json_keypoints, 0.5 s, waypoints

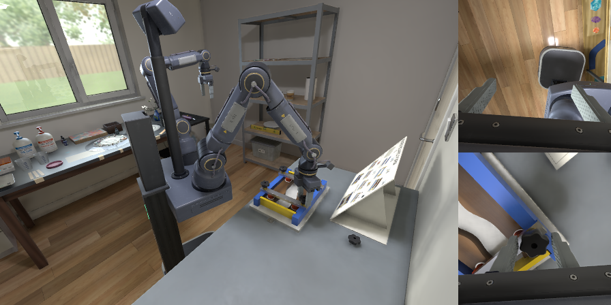R 333 -458 99, 0 0 -100, -32 -95 0, 48. L 311 319 414, 0 0 -100, 0 -100 0, 110. Base. Camera -238 -885 653, 44 78 -44, 85 -52 -6
{"right": {"points": [332.9, -457.3, 219.1, 344.1, -425.5, 99.1, 322.5, -489.6, 99.1]}, "left": {"points": [311.2, 319.2, 534.2, 310.9, 254.0, 414.3, 310.9, 384.0, 414.1]}, "base": [0.0, 0.0, 0.000]}

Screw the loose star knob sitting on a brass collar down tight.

{"right": {"points": [333.9, -457.6, 220.0, 310.0, -433.5, 100.0, 357.7, -481.4, 99.9]}, "left": {"points": [311.2, 319.1, 534.1, 311.1, 254.1, 414.1, 311.1, 384.1, 414.1]}, "base": [0.1, 0.1, 0.000]}
